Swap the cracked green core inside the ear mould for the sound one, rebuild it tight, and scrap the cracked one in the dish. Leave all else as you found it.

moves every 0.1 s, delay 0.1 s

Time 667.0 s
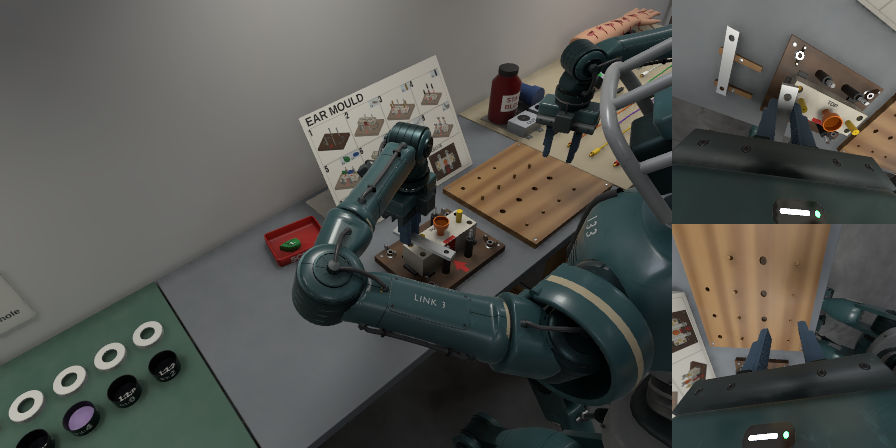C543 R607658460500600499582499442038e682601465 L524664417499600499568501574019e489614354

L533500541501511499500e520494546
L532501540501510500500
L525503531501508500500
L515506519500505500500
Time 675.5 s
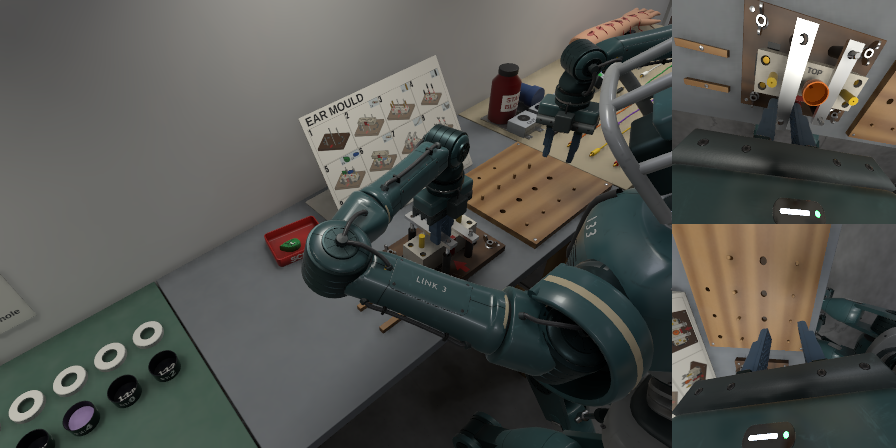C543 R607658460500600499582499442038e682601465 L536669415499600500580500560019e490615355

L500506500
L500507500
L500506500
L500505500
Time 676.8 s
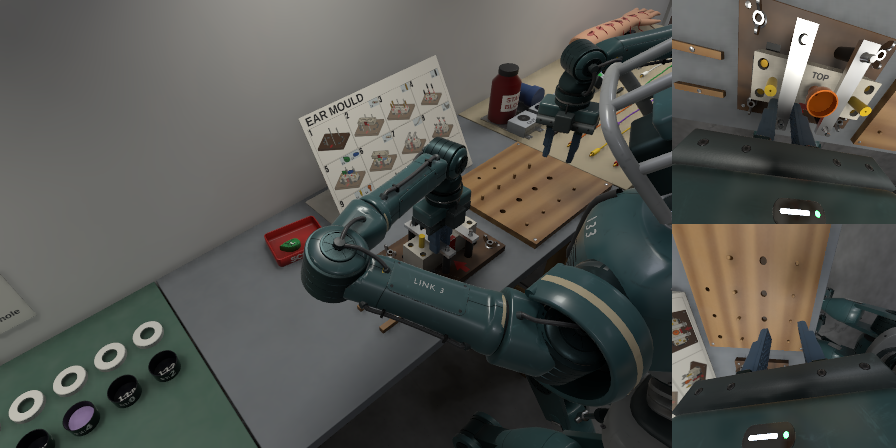C543 R607658460500600499582499442038e682601465 L536675415500600500580500560019e489618356

hold
hold
L500498500
L500487500
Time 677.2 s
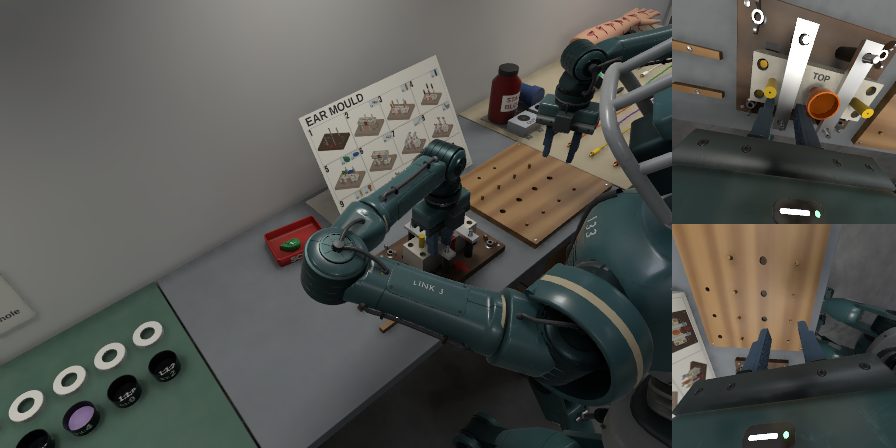C543 R607658460500600499582499442038e682601465 L536676415500600500580500560028e489618356

L499475498500500500486
L495474487
L490484475e495493472
L486506467
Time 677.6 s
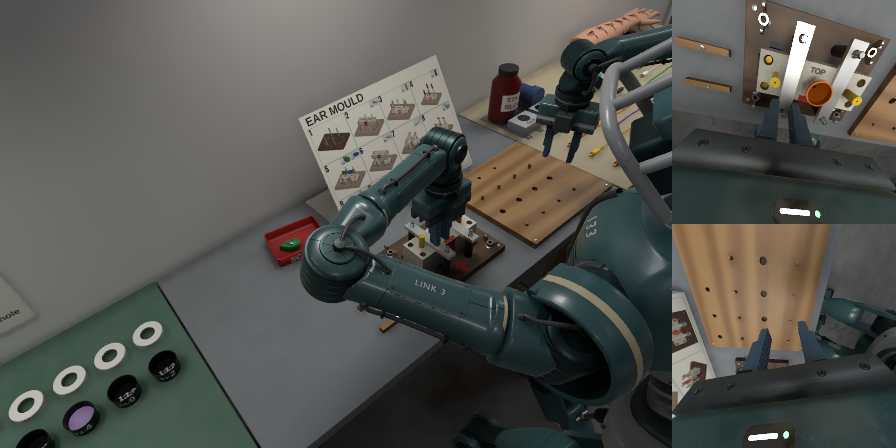C543 R607658460500600499582499442038e682601465 L535667411500600500580500560014e488615349

L486525467
L491534479
L497532493
L500520500
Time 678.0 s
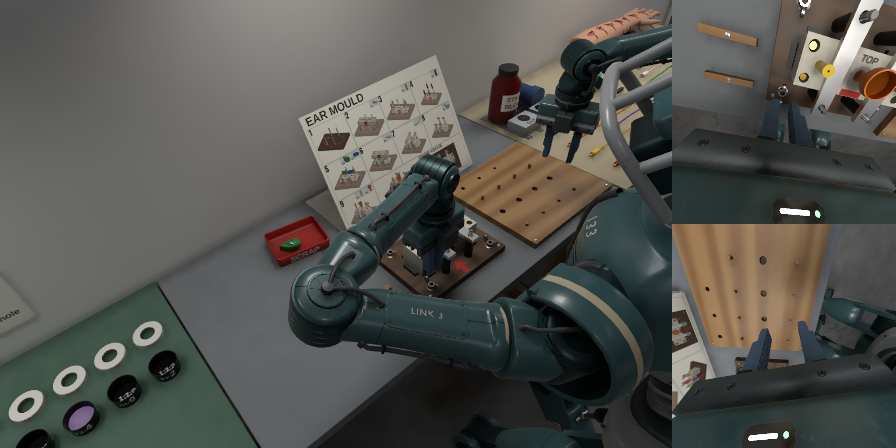C543 R607658459500600499582499442038e682601465 L530677400501600500580499560014e485622340

hold
hold
hold
L502508500
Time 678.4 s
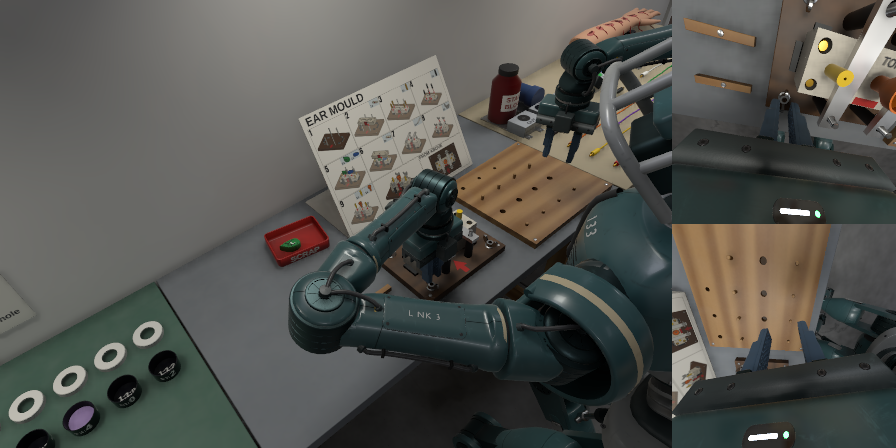C543 R607658460500600499582499442038e682601465 L530680400500600500580500560014e485623340

L503515499500500501500
L502515498
L501509499
hold
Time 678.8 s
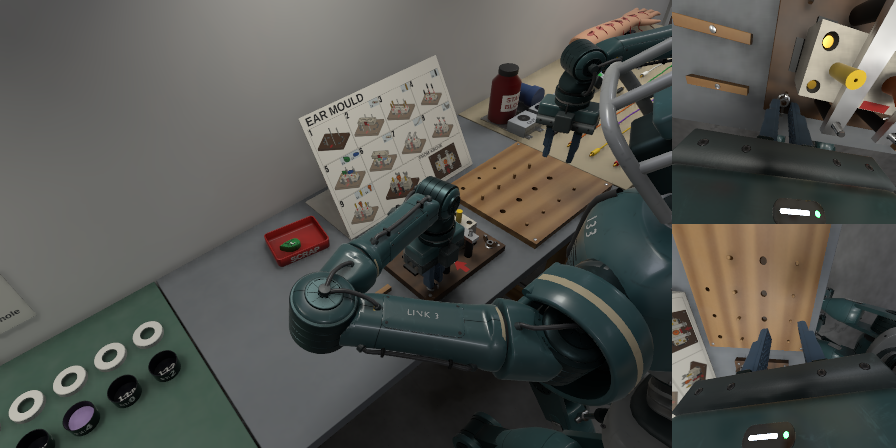C543 R607658460500600499582499442038e682601465 L531685400500600500580501560014e485624341

hold
L500500500500500500486
hold
hold
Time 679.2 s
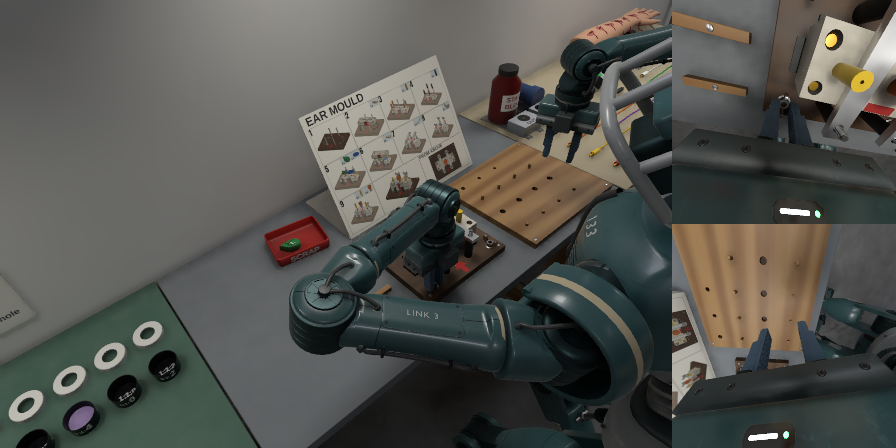C543 R607658460500600499582499442038e682601465 L531686400500600500580500560004e485625341

hold
hold
hold
L500493500
L500483500
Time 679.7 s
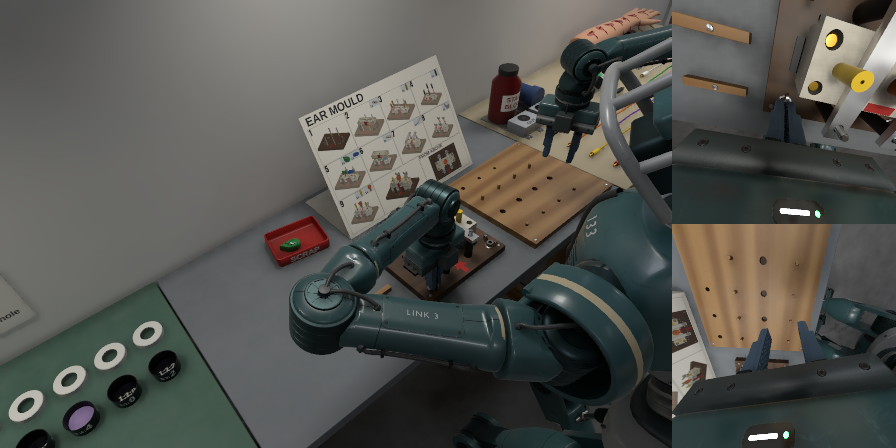C543 R607658460500600499582499442038e682601465 L531686400500600500580500560003e485624341

L500469500e503484496
L500459501e505479498
L505458507
L511464515
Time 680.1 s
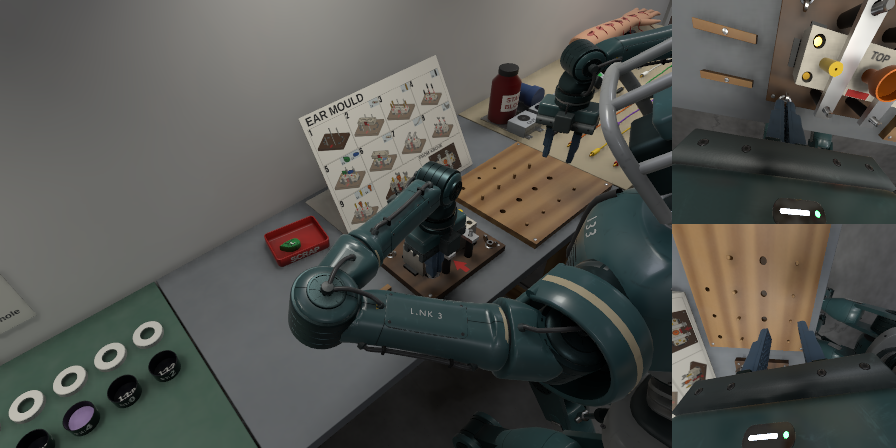C543 R607658460500600499582499442038e682601465 L531671400499600500580500560003e486617341

L517479522
L520493525
L515503519
L507507510
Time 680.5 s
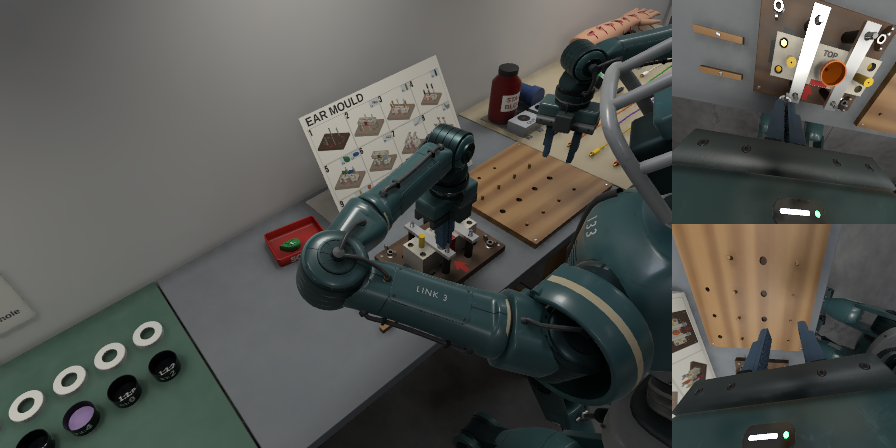C543 R607658460500600499582499442038e682601465 L538664410499600500580501560003e490613353

L502510502
L500511500
L500510500
L500510500
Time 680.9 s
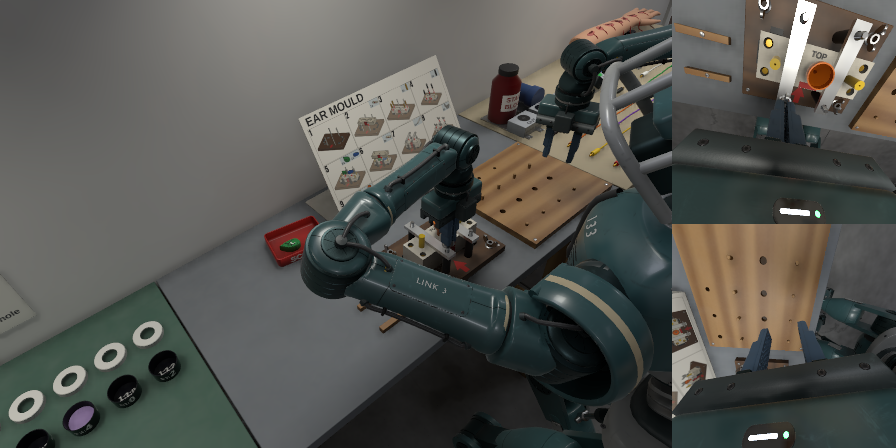C543 R607658460500600499582499442038e682601465 L539667411499600500580500560003e490614354

hold
hold
L499506500
L499502500
